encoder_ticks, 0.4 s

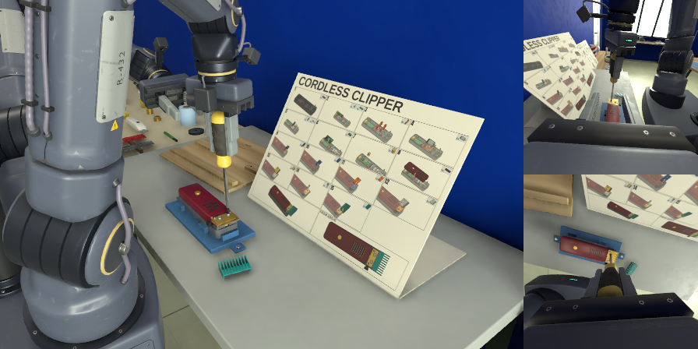R joints -40 16 -5 108 -17 68 23, 345 -59 191, 0 -1 -100, 35 -94 1, 29. L joints 67 26 61 121 38 60 60, 355 103 214, 0 -97 -26, -100 0 0, 42. Torso joints 533. Base. Camera 17 -665 469, 50 74 -44, 82 -57 -3
1589,2230,1992,3281,1860,2826,2305,29,2805,2340,2743,3421,2479,2729,2730,42,533,0,0,2048

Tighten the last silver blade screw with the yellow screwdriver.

1544,2230,1933,3287,1877,2815,2616,12,2806,2338,2745,3420,2480,2731,2732,42,532,0,0,2048
